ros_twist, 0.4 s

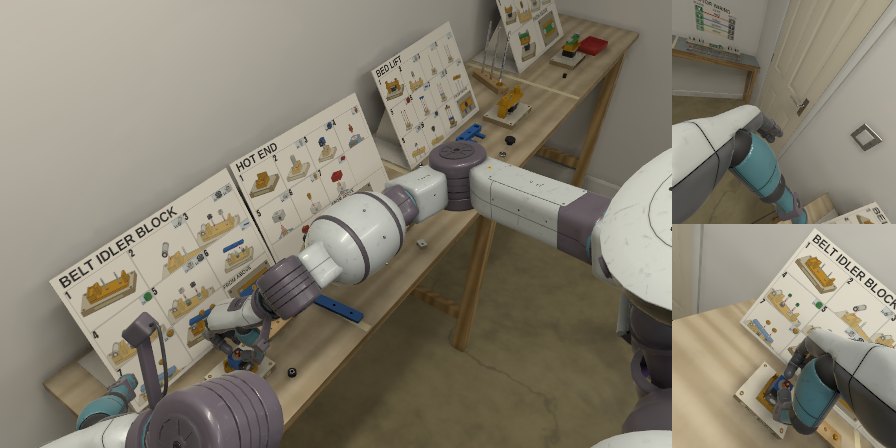R 757 -36 64, -1 -2 -100, 100 -1 -1, 8, tips 25 38 133, 26 78 135, 9 54 93. L 697 343 424, 66 -44 -61, -42 -89 19, 119, tips 21 14 152, 30 -130 154, 6 -130 154. Base. Camera 294 543 1017, 31 -69 -65, -91 -41 0

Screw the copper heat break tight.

right_twist: {linear: {x: 0.002, y: 0.003, z: -0.001}, angular: {x: 0.00, y: 0.00, z: 1.51}}
right_gripper: {position: 0.007}
right_thumb: {thumb_x: 0.000, thumb_y: 0.000, thumb_z: 0.000}
right_index: {index_x: 0.000, index_y: 0.000, index_z: 0.000}
right_middle: {middle_x: 0.000, middle_y: 0.000, middle_z: 0.000}
left_twist: {linear: {x: 0.000, y: 0.000, z: 0.000}, angular: {x: 0.00, y: 0.00, z: 0.00}}
left_gripper: {position: 0.119}
left_thumb: {thumb_x: 0.000, thumb_y: 0.000, thumb_z: 0.000}
left_index: {index_x: 0.000, index_y: 0.000, index_z: 0.000}
left_middle: {middle_x: 0.000, middle_y: 0.000, middle_z: 0.000}
cmd_vel: {linear: {x: 0.000, y: 0.000}, angular: {z: 0.000}}
